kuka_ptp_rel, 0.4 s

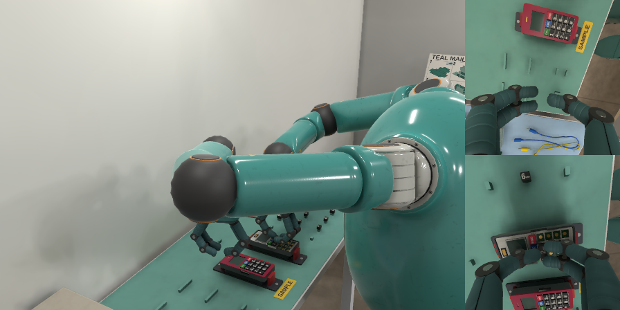R joints 75 29 -73 111 -110 91 101, 334 2 843, 0 1 -100, -99 12 0, 3, tips 0 -11 130, 12 10 131, -12 7 130. L joints 88 81 -82 129 -87 76 -105, 347 249 941, -1 0 -100, -99 -14 1, 12, tips 0 15 130, 12 -14 130, -12 -14 130. Torso joints 480. Base. Camera -147 1015 1555, 48 -79 -39, -86 -51 -2

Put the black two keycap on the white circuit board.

R: PTP_REL {A1 -0.25, A2 -0.07, A3 -0.16, A4 -0.31, A5 -0.32, A6 -0.22, A7 0.26}
R: GRIP(0.5)
L: GRIP(11.4)
